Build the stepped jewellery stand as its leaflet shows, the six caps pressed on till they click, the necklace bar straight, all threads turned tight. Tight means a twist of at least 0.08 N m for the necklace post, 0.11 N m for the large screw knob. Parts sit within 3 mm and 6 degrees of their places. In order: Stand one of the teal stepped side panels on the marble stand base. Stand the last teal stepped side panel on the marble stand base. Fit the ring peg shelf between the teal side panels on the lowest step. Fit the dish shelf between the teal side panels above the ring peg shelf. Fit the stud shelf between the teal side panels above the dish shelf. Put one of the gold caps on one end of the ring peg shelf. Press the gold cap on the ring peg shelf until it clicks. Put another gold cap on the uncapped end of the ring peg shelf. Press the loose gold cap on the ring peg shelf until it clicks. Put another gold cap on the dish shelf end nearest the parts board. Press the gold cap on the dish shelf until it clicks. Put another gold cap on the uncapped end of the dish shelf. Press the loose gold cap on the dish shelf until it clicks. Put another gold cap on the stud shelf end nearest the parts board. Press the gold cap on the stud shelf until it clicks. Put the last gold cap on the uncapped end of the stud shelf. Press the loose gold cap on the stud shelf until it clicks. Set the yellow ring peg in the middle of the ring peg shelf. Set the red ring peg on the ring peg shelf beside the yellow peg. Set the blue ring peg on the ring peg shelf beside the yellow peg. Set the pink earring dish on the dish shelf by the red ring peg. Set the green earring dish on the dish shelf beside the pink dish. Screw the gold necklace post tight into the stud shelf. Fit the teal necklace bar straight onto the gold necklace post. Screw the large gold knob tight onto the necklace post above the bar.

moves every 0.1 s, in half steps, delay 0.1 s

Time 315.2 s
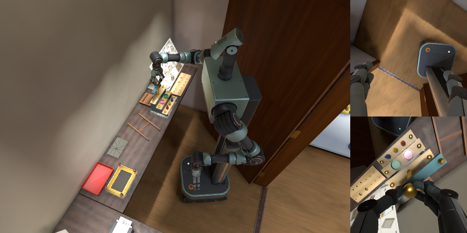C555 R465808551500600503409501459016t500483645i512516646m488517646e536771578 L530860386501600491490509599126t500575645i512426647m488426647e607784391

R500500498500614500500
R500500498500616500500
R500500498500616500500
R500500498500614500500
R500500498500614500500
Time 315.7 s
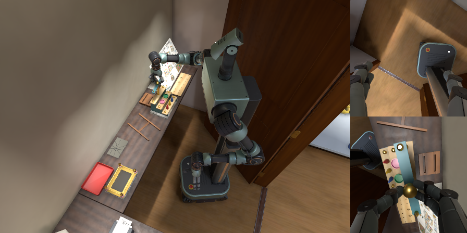C555 R465808551503600502413501549016t500483645i512516646m488517646e534773576 L530860386501600491490509599126t500575645i512426647m488426647e607784391

R500500500500616500500
R500500500500616500500
R500500500500614500500
R500500500500614500500
R500500502500614500500
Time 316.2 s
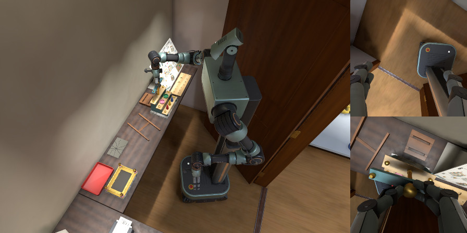C555 R464808551503600498509501600016t500484645i512516646m488517646e534772577 L530860386501600491490509599126t500575645i512426647m488426647e607784391

R502500502500614500500
R502500502500606502500
R502500500500570502500
R502500500500526500500
hold
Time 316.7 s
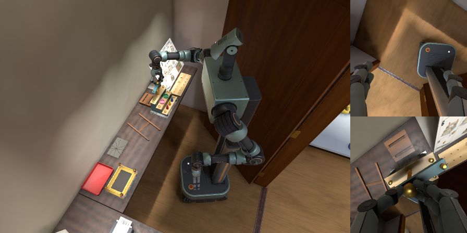C555 R464808551501600497579501561016t500483645i512516646m488517646e536769580 L530860386501600491490509599126t500575645i512426647m488426647e607784391

R500500498500500500500
R502500498
hold
Rt500512496i500492497m500490497
Rt500504499i500497499m500497499
Rt500499500i500501500m500501500
Rt500498500i500502500m500502500
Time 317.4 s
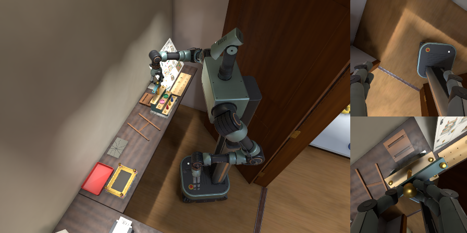C555 R464808551501600497580501561018t500482646i512517646m488518646e536769580 L530860386501600491490509599126t500575645i512426647m488426647e607784391

Rt500497500i500503500m500503500
Ri500503500m500503500
hold
Rt500498500m500501500
R502498498500492500500i500501500
R502498498500454500500
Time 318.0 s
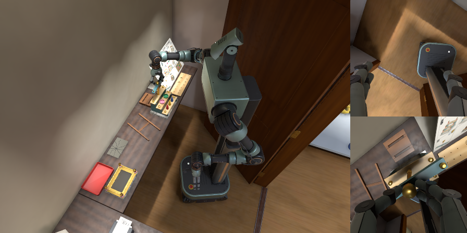C555 R464809551501600497579501561025t500479646i512520646m488521646e536769580 L530860386501600491490509599126t500575645i512426647m488426647e607784391

R502496498500414500500i500501500
R502496498500396500500
R501496496500392500500
R504498497500388500500
R504498497500390500500
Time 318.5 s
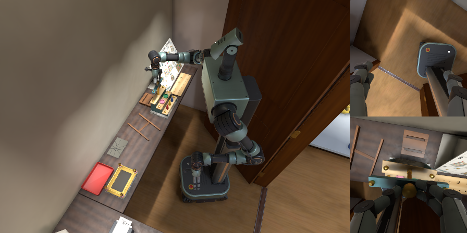C555 R464808551503600498510501600026t500478646i512521646m488521646e534771578 L530860386501600491490509599126t500575645i512426647m488426647e607784391

R504498497500388502500
R504498497500390502500
R506498499500388500500
R504498499502390500500
R504498499502390500500
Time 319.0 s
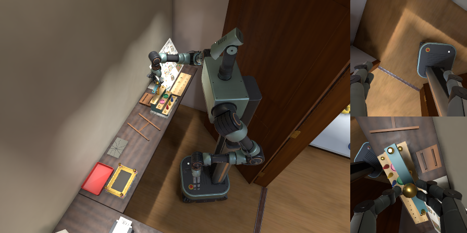C555 R465808551503600502420501560026t500478646i512521646m488521646e534773576 L530860386501600491490509599126t500575645i512426647m488426647e607784391

R504498499500388500500
R504498501500390500500
R502498500500388500500
R502498500500390500500
R502498502500388500500
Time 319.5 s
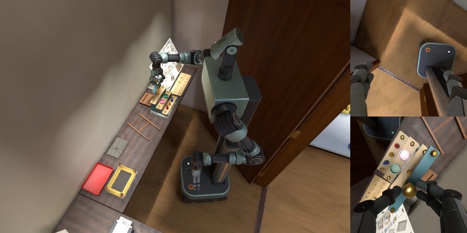C555 R465808551500600503407501463026t500478646i512521646m488521646e536772577 L530860386501600491490509599126t500575645i512426647m488426647e607784391

R502498502500392500500
R500498500500390500500
R500498500500390500500
R500498500502396500500
R502498500502434500500
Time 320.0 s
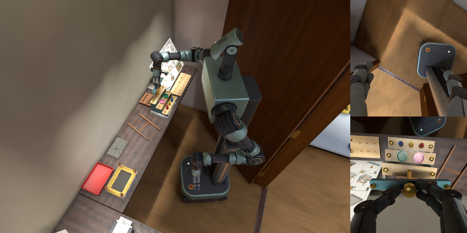C555 R465808552497600502481501402026t500478646i512521646m488521646e537768581 L530860386501600491490509599126t500575645i512426647m488426647e607784391

R502498498500474500500
hold
hold
Rt500505500i500497500m500496500
Ri500496500m500495500
Rt500505500
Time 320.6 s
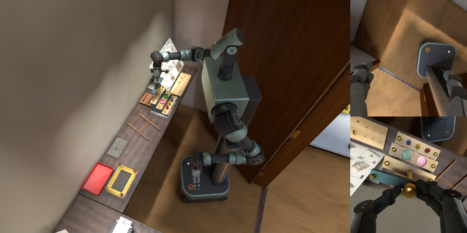C555 R465808552497600501501501400025t500479646i512521646m488521646e538767582 L530860386501600491490509599126t500575645i512426647m488426647e607784391

Rt500501500i500496501m500498500
Ri500496501m500500499
Rt500508497i500496499m500494498
Rt500516494i500491496m500488496
Rt500516493
R502498500500508500500t500514494
R504498497500548500500i500491496
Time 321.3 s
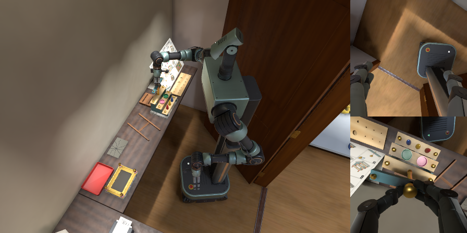C555 R464808552497600501500501400016t500484645i512516646m488517646e538767582 L530860386501600491490509599126t500575645i512426647m488426647e607784391

R504498497500590500500t500514494i500490496m500488496
R503498495500612502500t500515494m500487496
R501500496500618500500t500517493i500488495m500486495
R501500496500618500500t500519492i500487495m500484495
R502500498500618500500t500520491i500486494m500483494
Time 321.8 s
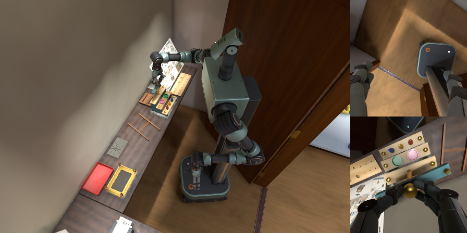C555 R465808551499600503424501435016t500484645i512516646m488517646e537770579 L530860386501600491490509599126t500575645i512426647m488426647e607784391

R502500498500616500500
R502498498500618500500
R500498498500618500500
R500500498500616500500
R500500498500616500500
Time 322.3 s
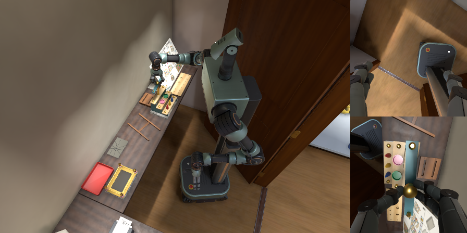C555 R465808551502600503406501535015t500484645i512516646m488517646e535773576 L530860386501600491490509599126t500575645i512426647m488426647e607784391

R500498498500618500500
R500498498500618500500
R500498500500614502500
R500498500500616502500
R500498500500610500500
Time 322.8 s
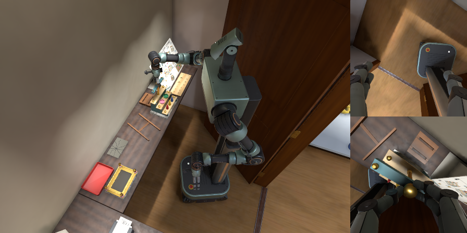C555 R464808551503600500475501597015t500484645i512516646m488517646e534773576 L530860386501600491490509599126t500575645i512426647m488426647e607784391

R502498500500570500500
hold
hold
hold
Rt500510496i500494498m500491497
Rt500499500i500499500m500499500
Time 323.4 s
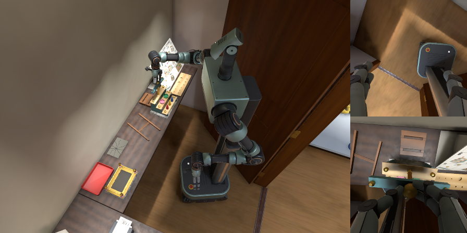C555 R464808551503600498526501596015t500484645i512515645m488518647e534771578 L530860386501600491490509599126t500575645i512426647m488426647e607784391

Rt500498500i500502500m500501500
Rt500498500i500503500m500502500
Rt500497500i500504500m500504500
R502500500500502500500t500493500i500508500m500507500
Rt500493500i500508501m500505500
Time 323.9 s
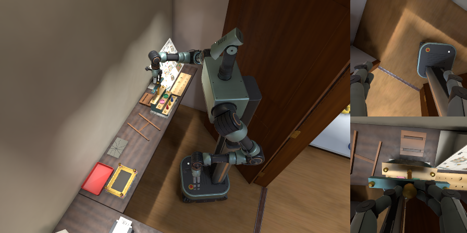C555 R464809551503600498527501596023t500480646i512519646m488521647e534771578 L530860386501600491490509599126t500575645i512426647m488426647e607784391

Rt500495500i500505501
hold
hold
R502490498
R502480498500500502500
R501464496503500506500
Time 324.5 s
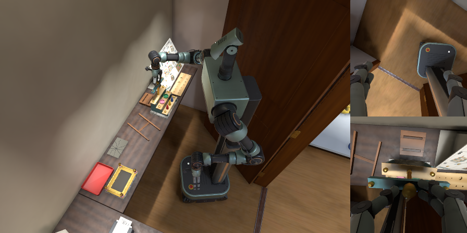C555 R464808551503600498528501596034t500474646i512525647m488525647e534771578 L530860386501600491490509599126t500575645i512426647m488426647e607784391

R503450492506500511500
R504444481506500517500
R504452471507500523500
R504470457506500527500
R504490443502500532500
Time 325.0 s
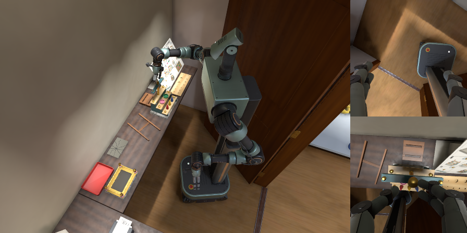C555 R464797548490599503528500596034t500474646i512525647m488525647e535763584 L530860386501600491490509599126t500575645i512426647m488426647e607784391

R502506437500498532500
R502512437500498532500
R501510451502500526500
R501508466500500518500
R502506482499500510500
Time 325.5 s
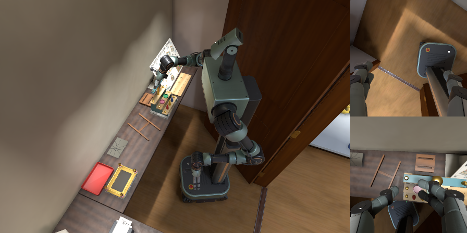C555 R463797533463593505526506596034t500474646i512525647m488525647e542777574 L530860386501600491490509599126t500575645i512426647m488426647e607784391

R501502494
hold
hold
hold
R502498498
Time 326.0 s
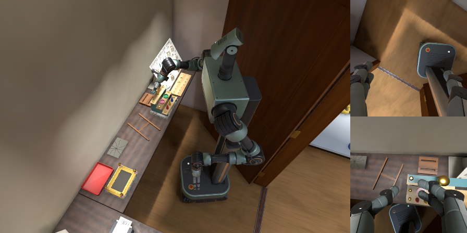C555 R463798531459591504526507596034t500474646i512525647m488525647e544781570 L530860386501600491490509599126t500575645i512426647m488426647e607784391

hold
hold
hold
hold
hold
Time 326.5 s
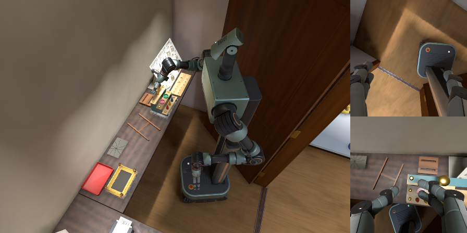C555 R463798531459591504526507596034t500474646i512525647m488525647e544781570 L530860386501600491490509599126t500575645i512426647m488426647e607784391

hold
hold
hold
hold
hold
